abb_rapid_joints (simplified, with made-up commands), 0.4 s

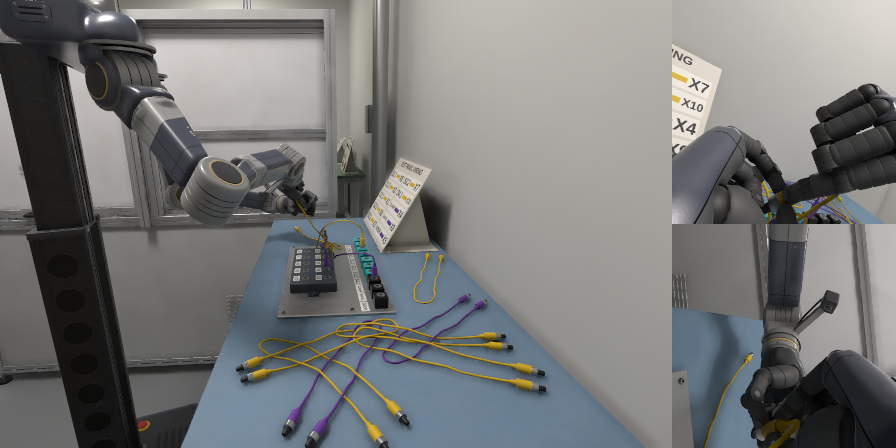R joints 49 51 -93 97 83 -38 -87, 483 6 173, 59 32 -74, -31 94 16, 0, tips 15 36 124, 16 58 126, 7 44 71, -9 40 64, -21 39 57. L joints -26 18 43 60 85 -81 -46, 493 1 152, -16 -96 -22, -86 25 -45, 3, tips 18 -34 106, 18 -58 108, 7 -45 62, -10 -43 56, -22 -42 50. Torso joints 726. Base. Camera 190 -1059 405, 34 90 -26, 93 -36 -1
T_ROB_R: MoveAbsJ [48.9,50.6,-93.1,96.8,83.1,-38.3,-86.8], v10, fine, tool0;
T_ROB_R: g_MoveTo 0.2;
T_ROB_R: Set_thumb [15.3,36.0,124.1];
T_ROB_R: Set_index [15.6,58.5,125.8];
T_ROB_R: Set_middle [6.6,43.9,71.3];
T_ROB_R: Set_ring [-9.4,39.8,63.5];
T_ROB_R: Set_little [-21.1,39.2,56.7];
T_ROB_L: MoveAbsJ [-25.7,18.3,42.9,60.5,85.4,-81.1,-46.5], v10, fine, tool0;
T_ROB_L: g_MoveTo 2.5;
T_ROB_L: Set_thumb [17.6,-33.9,106.1];
T_ROB_L: Set_index [18.4,-57.6,107.8];
T_ROB_L: Set_middle [6.8,-45.3,62.0];
T_ROB_L: Set_ring [-10.2,-43.4,55.6];
T_ROB_L: Set_little [-21.8,-42.3,50.4];
Set_torso [726.1];
Set_base [0.0,0.0,0.0];

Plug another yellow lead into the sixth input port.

T_ROB_R: MoveAbsJ [49.1,50.4,-93.3,96.9,83.0,-38.3,-86.7], v10, fine, tool0;
T_ROB_R: g_MoveTo 0.0;
T_ROB_R: Set_thumb [18.2,60.1,113.5];
T_ROB_R: Set_index [21.0,32.1,113.9];
T_ROB_R: Set_middle [6.7,43.9,66.3];
T_ROB_R: Set_ring [-9.4,39.8,58.8];
T_ROB_R: Set_little [-20.7,39.3,54.2];
T_ROB_L: MoveAbsJ [-25.7,18.3,42.9,60.5,85.4,-81.1,-46.4], v10, fine, tool0;
T_ROB_L: g_MoveTo 0.0;
T_ROB_L: Set_thumb [18.5,-39.6,103.6];
T_ROB_L: Set_index [19.4,-51.2,104.5];
T_ROB_L: Set_middle [6.8,-45.3,61.9];
T_ROB_L: Set_ring [-10.3,-43.5,55.5];
T_ROB_L: Set_little [-22.1,-42.4,50.1];
